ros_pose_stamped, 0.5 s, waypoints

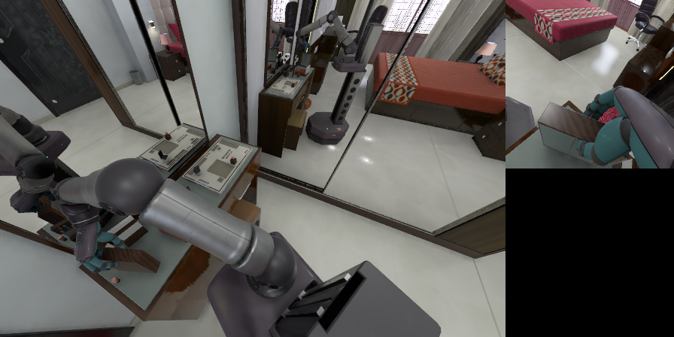R 390 359 183, -23 -25 -94, -73 68 0, 33, tips 14 22 124, 23 69 126, 7 70 125, -10 41 57, -21 40 52. Base. Head -38 48. Camera 5 108 775, 53 -41 -75, -61 -79 0
pose: {position: {x: 0.3902, y: 0.3585, z: 0.1831}, orientation: {x: 0.392, y: -0.903, z: 0.069, w: 0.159}}
gripper: {position: 0.0326}
thumb: {thumb_x: 0.0138, thumb_y: 0.0220, thumb_z: 0.1242}
index: {index_x: 0.0235, index_y: 0.0692, index_z: 0.1255}
middle: {middle_x: 0.0066, middle_y: 0.0699, middle_z: 0.1253}
ring: {ring_x: -0.0102, ring_y: 0.0415, ring_z: 0.0567}
little: {little_x: -0.0213, little_y: 0.0401, little_z: 0.0518}
base: {forward: 0.0000, left: 0.0000, turn_left: 0.000}
head: {pan: -0.657, tilt: 0.843}

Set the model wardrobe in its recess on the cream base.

pose: {position: {x: 0.3980, y: 0.3442, z: 0.1952}, orientation: {x: 0.335, y: -0.926, z: 0.058, w: 0.165}}
gripper: {position: 0.0175}
thumb: {thumb_x: 0.0173, thumb_y: 0.0455, thumb_z: 0.1182}
index: {index_x: 0.0227, index_y: 0.0573, index_z: 0.1217}
middle: {middle_x: 0.0056, middle_y: 0.0579, middle_z: 0.1213}
ring: {ring_x: -0.0104, ring_y: 0.0426, ring_z: 0.0560}
little: {little_x: -0.0214, little_y: 0.0412, little_z: 0.0508}
base: {forward: -0.0002, left: -0.0001, turn_left: 0.000}
head: {pan: -0.655, tilt: 0.843}
